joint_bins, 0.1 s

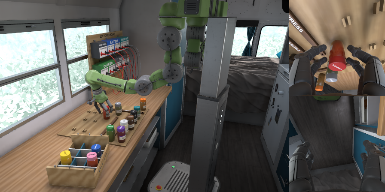R joints 80 -17 75 58 109 160 28, 150 -594 169, 0 0 -100, 100 2 0, 126, tips 18 -74 147, 18 74 147, -18 74 147, -18 -74 147. L joints 18 -9 57 53 144 138 -75, 479 257 63, -4 -29 -96, 99 -15 0, 51, tips 19 33 147, 18 -34 147, -18 -33 147, -18 33 147. Torso joints 707. Base. Camera -350 1139 634, 48 -79 -37, -85 -52 0

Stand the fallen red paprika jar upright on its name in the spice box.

128 128 128 128 128 128 128 255 128 128 128 128 128 128 128 128 128 128 128 128 128 127 131 128 126 131 127 104 128 128 128 128 128 128 128 128 128 128 128 128 128 128 128 128
